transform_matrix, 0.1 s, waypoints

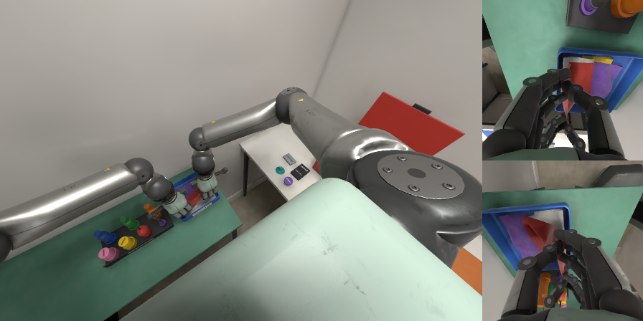R 465 -94 105, 1 11 -99, -100 -4 -1, 0, tips 0 -8 146, 23 -4 144, 0 8 149, -23 -3 145. L 455 17 102, 1 -10 -99, 100 5 1, 0, tips 0 8 145, 23 3 145, 0 -8 149, -23 4 145. Base. Camera 116 -40 810, 48 -32 -82, -55 -83 0
right matrix: 0.044 -0.999 0.008 0.465 -0.993 -0.043 0.108 -0.094 -0.107 -0.012 -0.994 0.105; gripper: 0.000; thumb: 0.000 -0.008 0.146; index: 0.023 -0.004 0.144; middle: 0.000 0.008 0.149; ring: -0.023 -0.003 0.145
left matrix: -0.048 0.999 0.010 0.455 0.994 0.049 -0.103 0.017 -0.103 0.005 -0.995 0.102; gripper: 0.000; thumb: 0.000 0.008 0.145; index: 0.023 0.003 0.145; middle: 0.000 -0.008 0.149; ring: -0.023 0.004 0.145
base: 0.000 0.000 0.000

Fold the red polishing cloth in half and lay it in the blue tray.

right matrix: 0.044 -0.999 0.006 0.462 -0.993 -0.043 0.109 -0.095 -0.109 -0.011 -0.994 0.102; thumb: 0.000 0.003 0.140; middle: 0.000 -0.003 0.145; ring: -0.023 -0.004 0.145
left matrix: -0.047 0.999 0.020 0.452 0.993 0.049 -0.108 0.017 -0.108 0.015 -0.994 0.099; thumb: 0.000 0.000 0.141; middle: 0.000 0.002 0.144
base: 0.000 0.001 0.000
